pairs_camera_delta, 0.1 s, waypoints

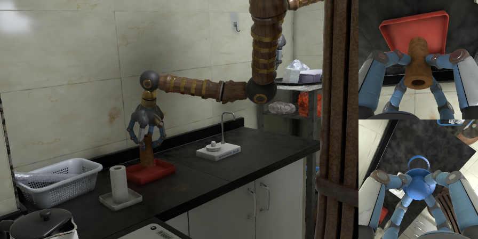R 429 -259 1699, -7 88 48, 47 45 -76, 44, tips 0 -32 178, 32 0 178, 0 32 177, -31 0 177. L -141 97 1459, -11 87 48, -25 44 -86, 50, tips 0 35 177, 35 0 177, 0 -35 177, -35 1 177. Camera 551, -6 -97 -22

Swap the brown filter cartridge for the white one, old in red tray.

R: position x=+0 y=-1 z=+0 rotation rx=+0.1 ry=+0.0 rz=+0.0 grip=-14 thumb thumb_x=+0 thumb_y=+19 thumb_z=-9 index index_x=-33 index_y=+2 index_z=-18 middle middle_x=+1 middle_y=-31 middle_z=-17 ring ring_x=+30 ring_y=+0 ring_z=-16 | L: position x=+1 y=+9 z=+2 grip=-14 thumb thumb_x=+0 thumb_y=-20 thumb_z=-10 index index_x=-28 index_y=+0 index_z=-15 middle middle_x=-1 middle_y=+28 middle_z=-14 ring ring_x=+29 ring_y=+0 ring_z=-15
